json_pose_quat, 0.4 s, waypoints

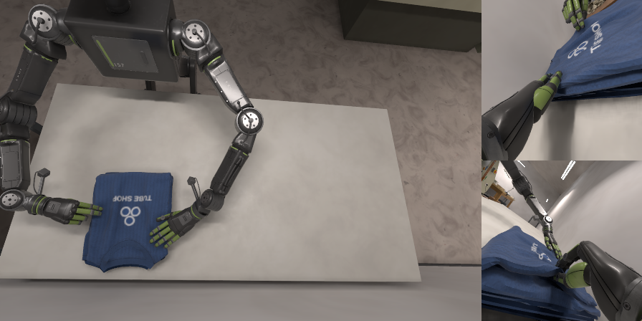R 583 -104 888, 11 67 -74, 12 73 67, 1, tips 15 36 126, 24 52 126, 7 53 127, -10 43 56, -22 42 51. L 616 162 809, 17 -23 -96, -54 79 -28, 30, tips 56 -104 74, 26 -144 96, 4 -154 102, -18 -145 97, -40 -123 86. Base. Camera 644 323 1740, -31 9 -95, -3 99 10
{"right": {"position": [0.583, -0.104, 0.888], "rotation": [0.031, 0.074, 0.929, 0.361], "gripper": 0.001, "thumb": [0.015, 0.036, 0.126], "index": [0.024, 0.052, 0.126], "middle": [0.007, 0.053, 0.127], "ring": [-0.010, 0.043, 0.056], "little": [-0.022, 0.042, 0.051]}, "left": {"position": [0.616, 0.162, 0.809], "rotation": [0.045, -0.293, 0.945, -0.137], "gripper": 0.030, "thumb": [0.056, -0.104, 0.074], "index": [0.026, -0.144, 0.096], "middle": [0.004, -0.154, 0.102], "ring": [-0.018, -0.145, 0.097], "little": [-0.040, -0.123, 0.086]}, "base": [0.000, 0.000, 0.000]}

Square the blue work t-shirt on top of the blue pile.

{"right": {"position": [0.583, -0.111, 0.894], "rotation": [0.030, 0.070, 0.925, 0.373], "gripper": 0.000, "thumb": [0.016, 0.054, 0.120], "index": [0.022, 0.044, 0.123], "middle": [0.006, 0.044, 0.122], "little": [-0.021, 0.041, 0.052]}, "left": {"position": [0.616, 0.162, 0.808], "rotation": [0.046, -0.297, 0.945, -0.133], "index": [0.026, -0.144, 0.097], "middle": [0.004, -0.152, 0.103], "ring": [-0.017, -0.143, 0.099]}, "base": [-0.001, 0.001, 0.001]}
